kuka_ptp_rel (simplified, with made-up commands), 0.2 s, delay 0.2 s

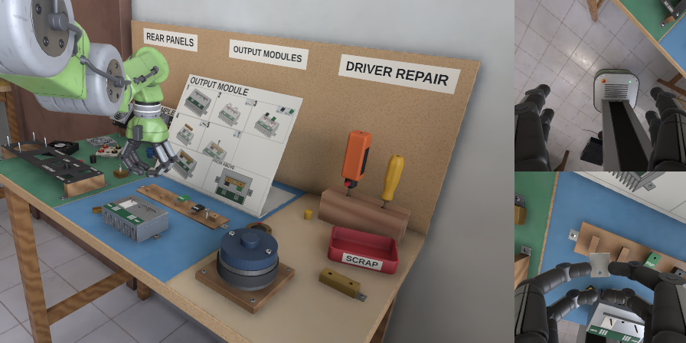R joints 2 -6 57 41 143 112 -113, 528 -213 864, 1 0 -100, -27 -96 0, 18, tips 18 -17 131, 18 17 131, -18 11 128, -18 -11 128. L joints -6 -57 90 83 109 161 -155, 351 167 1024, 0 0 -100, 0 -100 0, 126, tips 18 74 147, 18 -74 147, -18 -74 147, -18 74 147. Torso joints 795. Base. Camera -291 -418 1227, 92 -7 -38, -4 -100 9

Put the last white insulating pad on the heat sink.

R: PTP_REL {A1 0.29, A2 -2.44, A3 -0.21, A4 3.67, A5 -0.61, A6 1.02, A7 12.60}
R: GRIP(3.3)
R: SET_thumb({thumb_x 0.0, thumb_y -0.9, thumb_z 0.8})
R: SET_index({index_x 0.0, index_y 1.9, index_z 0.5})
R: SET_middle({middle_x 0.0, middle_y 1.0, middle_z 0.1})
R: SET_ring({ring_x 0.0, ring_y -1.0, ring_z 0.1})
L: PTP_REL {A1 0.00, A2 -0.17, A3 -0.02, A4 0.22, A5 0.01, A6 -0.01, A7 0.01}
